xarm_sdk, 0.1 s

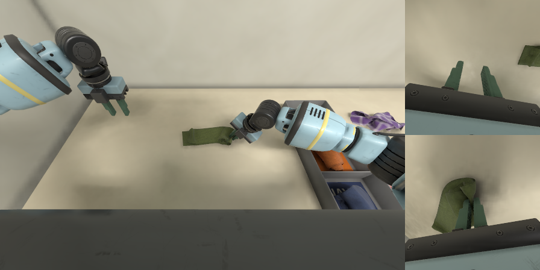R 543 -135 821, 25 32 -91, -59 -70 -41, 7. L 531 287 984, 1 0 -100, 1 -100 0, 36. Base. Head 0 54. Camera 164 0 1349, 59 0 -81, 0 -100 0
right.set_servo_cartesian([543.1, -134.7, 821.2, -156.0, 0.7, -39.8])
right.set_gripper_position(53)
left.set_servo_cartesian([531.1, 287.0, 983.7, -179.7, -0.4, 0.5])
left.set_gripper_position(280)
base.move(0.0, 0.0, 0.0)
head.move(0.0, 53.9)

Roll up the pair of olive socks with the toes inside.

right.set_servo_cartesian([543.8, -134.5, 821.9, -156.9, 0.6, -39.3])
right.set_gripper_position(49)
left.set_servo_cartesian([531.2, 287.0, 983.6, -179.7, -0.4, 0.5])
base.move(0.0, -0.1, 0.0)
